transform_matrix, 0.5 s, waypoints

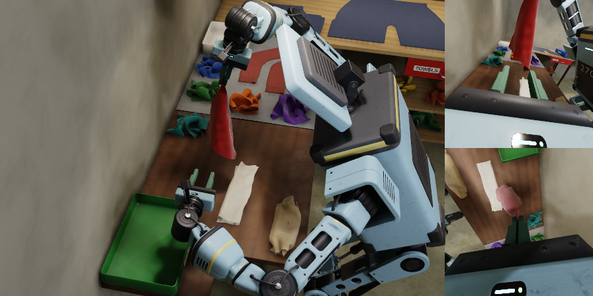R 503 -19 425, 22 1 -98, 98 0 22, 2. L 518 178 208, -3 -100 -2, -100 3 -1, 40. Base. Camera 260 1348 1387, 13 -74 -67, -98 -20 3
right matrix: 0.000 0.977 0.215 0.503 1.000 -0.002 0.007 -0.019 0.008 0.215 -0.977 0.425; gripper: 0.002
left matrix: -0.015 -0.999 -0.032 0.518 -0.018 0.033 -0.999 0.178 1.000 -0.014 -0.018 0.208; gripper: 0.040
base: 0.000 0.000 0.000

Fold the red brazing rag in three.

right matrix: 0.000 0.976 0.216 0.503 1.000 -0.001 0.007 -0.019 0.008 0.216 -0.976 0.425; gripper: 0.000
